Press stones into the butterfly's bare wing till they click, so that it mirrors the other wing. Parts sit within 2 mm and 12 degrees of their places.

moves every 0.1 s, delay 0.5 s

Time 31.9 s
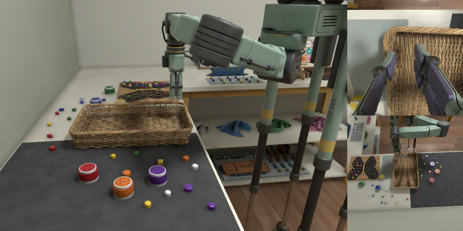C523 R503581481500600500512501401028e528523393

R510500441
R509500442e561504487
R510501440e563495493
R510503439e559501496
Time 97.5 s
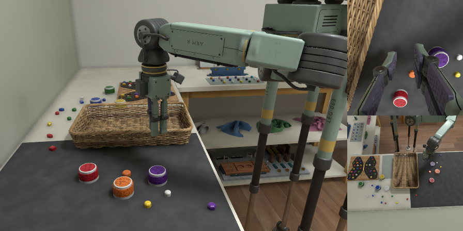C523 R489581415500600500551500414027e570527374

R505531476499496499500
R502528489499497500500
R501516498
hold
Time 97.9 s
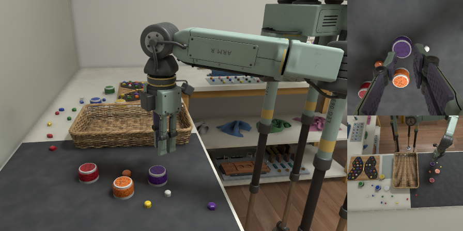C523 R495583389500600501557501418027e585532371

hold
hold
hold
R499512501
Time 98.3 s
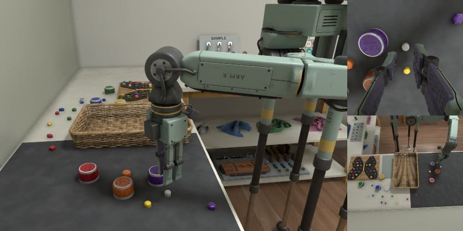C523 R497594380500600500560500420027e587537371

R499523501
R500525501
R500516500
R501508500
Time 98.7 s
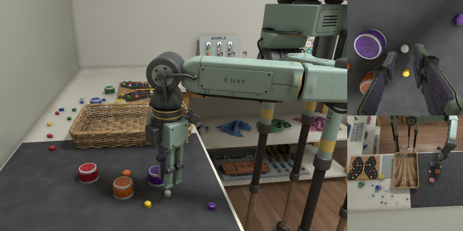C523 R497595380500600500561500420027e587537371

R500504500
hold
hold
R500500500500500500473
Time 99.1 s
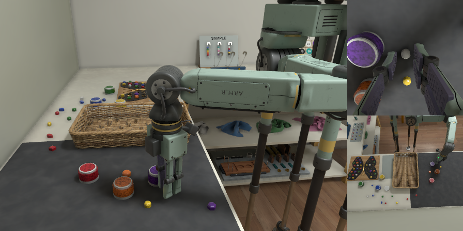C523 R497603380500600500560500420027e587540370

hold
hold
hold
hold
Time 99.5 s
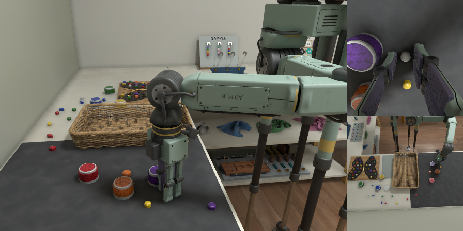C523 R497604380500600500561500420027e587542370

hold
hold
hold
R500484500
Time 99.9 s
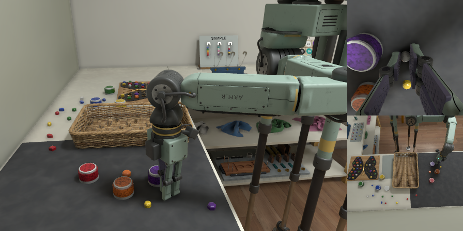C523 R497604380500600500561500420014e587542370

R500467501
R499457505500499500500
R496458513501497500500
R491464528501496500500
R487471543500496500500
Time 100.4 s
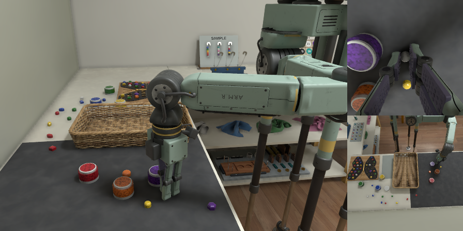C523 R497604380500600500561500420013e587541370

R486484553500496499500
R485494556500496500500
R484499558501496500500
R483500558501495500500
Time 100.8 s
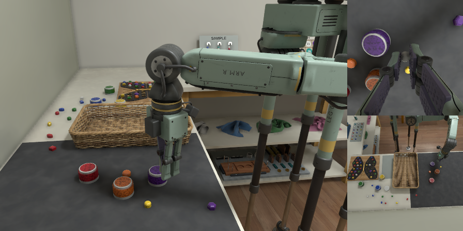C523 R497589383500600500562500421013e586534371

R484500557501495500500
R484501557500496501500
R484500557500496501500
R484500558501496500500
